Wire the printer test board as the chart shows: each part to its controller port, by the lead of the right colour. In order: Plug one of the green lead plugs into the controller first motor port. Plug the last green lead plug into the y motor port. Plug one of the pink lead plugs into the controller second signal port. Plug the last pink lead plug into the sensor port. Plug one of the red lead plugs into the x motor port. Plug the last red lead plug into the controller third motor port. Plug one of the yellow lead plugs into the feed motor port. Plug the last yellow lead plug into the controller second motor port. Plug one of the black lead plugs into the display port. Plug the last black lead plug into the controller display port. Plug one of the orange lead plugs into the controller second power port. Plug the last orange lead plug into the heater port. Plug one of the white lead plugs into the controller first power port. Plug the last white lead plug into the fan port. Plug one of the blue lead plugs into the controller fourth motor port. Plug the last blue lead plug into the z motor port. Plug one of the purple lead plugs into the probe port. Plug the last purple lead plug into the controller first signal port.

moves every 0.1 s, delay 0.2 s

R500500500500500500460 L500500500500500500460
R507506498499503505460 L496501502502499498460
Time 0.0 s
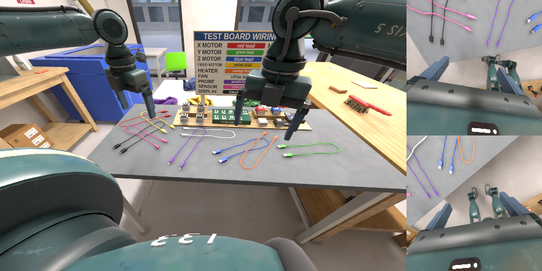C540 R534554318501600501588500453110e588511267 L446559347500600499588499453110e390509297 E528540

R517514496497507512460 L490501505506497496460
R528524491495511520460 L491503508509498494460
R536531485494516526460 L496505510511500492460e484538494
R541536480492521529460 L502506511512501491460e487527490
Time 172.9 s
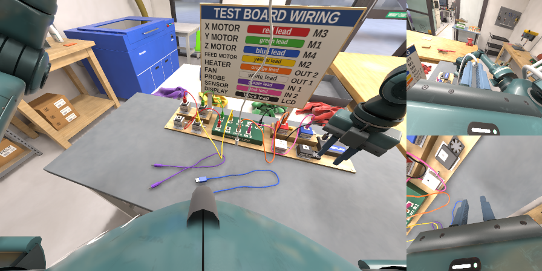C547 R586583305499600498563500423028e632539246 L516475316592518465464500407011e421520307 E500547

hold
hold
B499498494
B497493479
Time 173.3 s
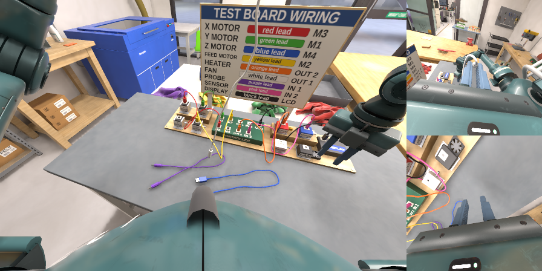C547 R586583305499600498563500423028e632539247 L516475316592518465465500406011e421520307 E500547

R501500500501500500500 B494488462
B491483447
B489480439
B489480438
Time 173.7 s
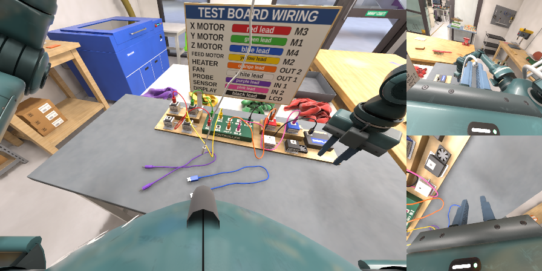C547 R586583305499600499563500423028e632539246 L516475316592518465464500407011e422520307 E500547

R500500500 B490482442
B492485452
B495490468
B498496486
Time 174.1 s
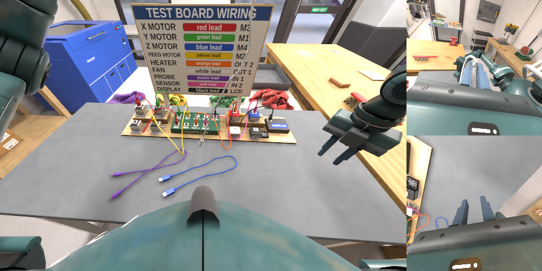C547 R586583306499600499563500423028e632539246 L516475316592518465464500407011e421520307 E500547

hold
hold
hold
hold
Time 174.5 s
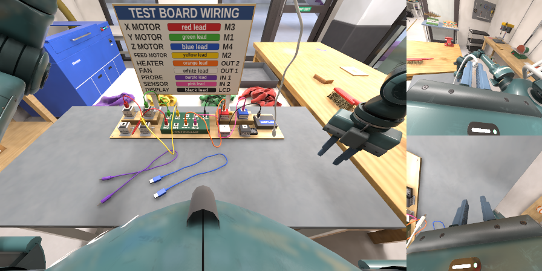C547 R586583306499600499563500423028e632539246 L516475316592518465465500406011e422520307 E500547

hold
hold
hold
hold
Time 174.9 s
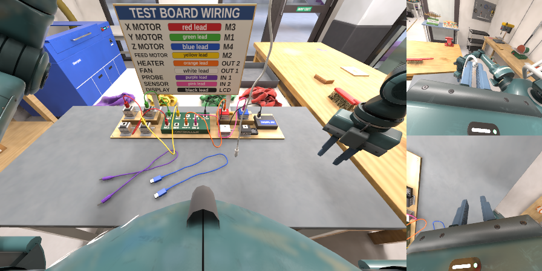C547 R586583306499600499563500423028e632539246 L516475316592518465465500406011e421520307 E500547

hold
hold
L505504494501500502500
L512510486502499504500
